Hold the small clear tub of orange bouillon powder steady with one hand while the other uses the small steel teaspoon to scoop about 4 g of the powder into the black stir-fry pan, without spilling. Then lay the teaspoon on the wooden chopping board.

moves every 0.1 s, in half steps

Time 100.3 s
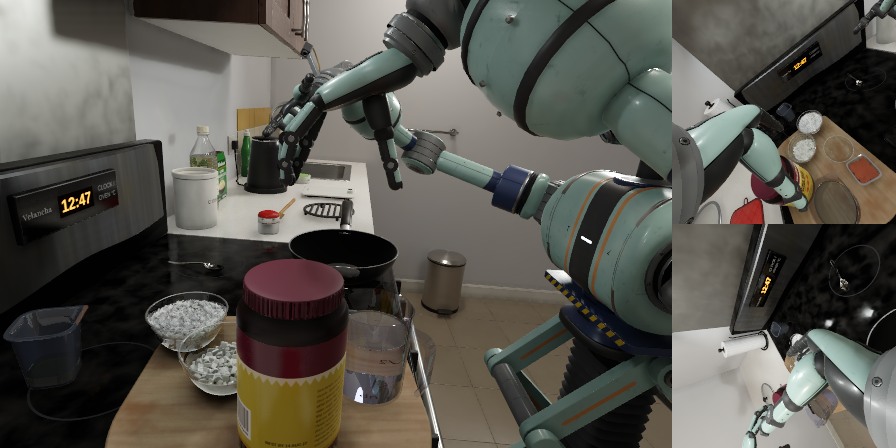C517 R479502422493486401445583492072t515488623i516605624m506544574r490540566e563527507 L503521358501600499600499495096t515512623i521394624m504394625r487393622e571514299

R447466506419528435500e477528472
R444470518418526431500e480532472
R439480529417524429500e480530472
R436488538416524428500e481530474
R433496548413522424500e479530471
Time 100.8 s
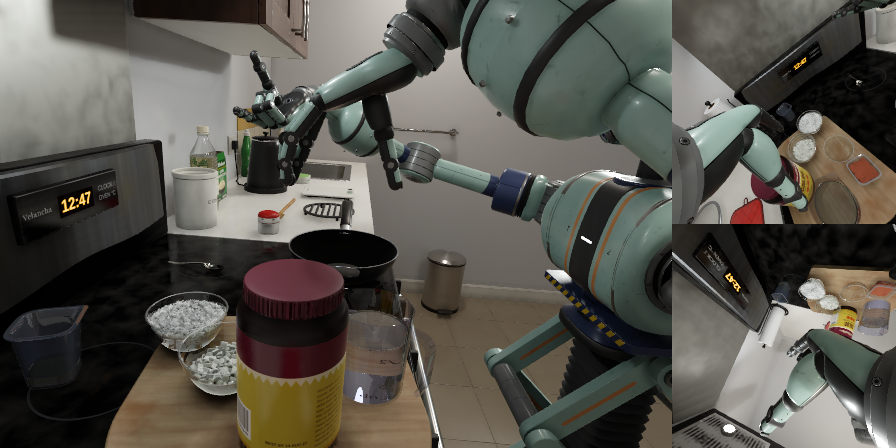C517 R459495431446442439494575434072t515488623i516606624m506544574r490540566e560533505 L503521358501600499600499495096t515512623i521394624m504394625r487393622e571514299

R431506555408518423500e479532468
R429518556406518425500e480528465
R432524549409516432500e476528456
R438528537416516442500e477522450
R445536527423516447500
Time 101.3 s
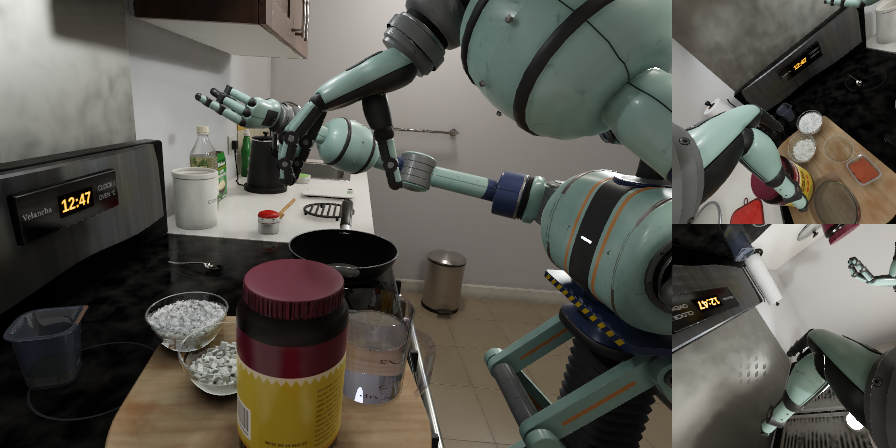C517 R438502445408463493508500400072t515488623i516606624m506544574r490540566e558539502 L502521358501600499600499495096t515512623i521394624m504394625r487393622e571514299

R450548526428516448500
R454560526431518449500
R460570524433518447500
R468580518437518450500
R476584515439518450500
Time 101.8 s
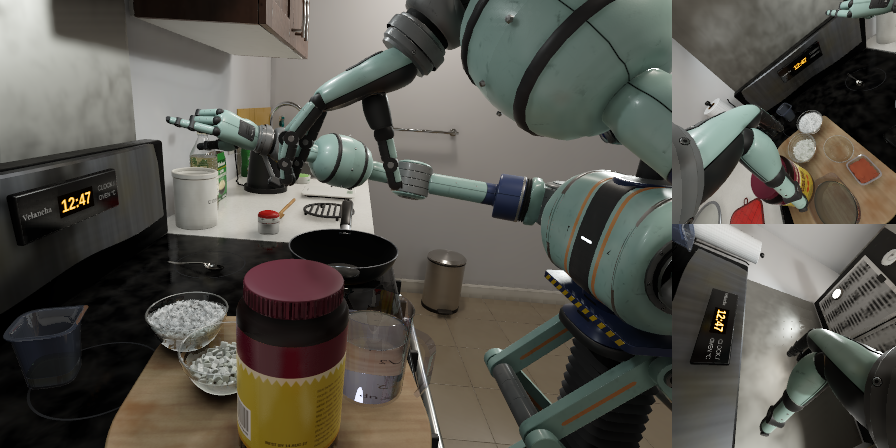C517 R425523452402514516479444420072t515488623i516606624m506544574r490540566e555543495 L503521358501600499600499495096t515512623i521394624m504394625r487393622e571514299

R484590509443516452500e483514448
R492588506447516454500e485518449
R500594500452516453500e484512450
R506588495456516456500e489502454
R514582492461516459500e488502457
